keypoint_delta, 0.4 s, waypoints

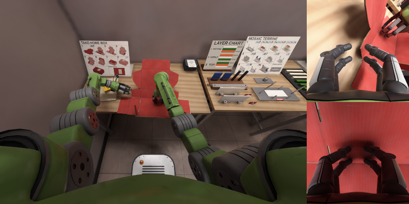R 50 705 460, 0 100 1, -100 0 0, 30, tips 18 -23 146, 18 23 147, -18 23 146, -18 -23 147. L -207 673 548, 81 59 10, 42 -44 -79, 30, tips 18 23 147, 18 -23 147, -18 -23 146, -18 23 147. Base. Head 0 57. Camera 723, 0 84 54, 100 0 0

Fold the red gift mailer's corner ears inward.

R501508497506499499495500499t500500500i500506502m500499500r500499501 L505502501502499496499503504t500499500i500500500m500500500r500500500 B500500500
